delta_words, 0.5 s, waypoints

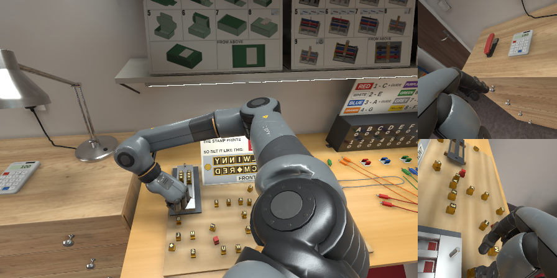R -100 530 352, 0 100 1, 92 0 -39, 6, tips 16 31 123, 25 63 125, 6 44 74, -13 41 66. L -534 311 79, 0 100 0, 78 0 -63, 96, tips 17 13 122, 29 -106 123, 6 -107 125, -18 -107 121. Base. Head -51 38. Camera 1493, 0 61 79, 100 0 0

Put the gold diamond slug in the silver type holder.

R left 19 down 25 near 109 tipnear 1 cw 3 close 1t499500500i500500500m500500500r500500501 L right 0 B500500500 E501500
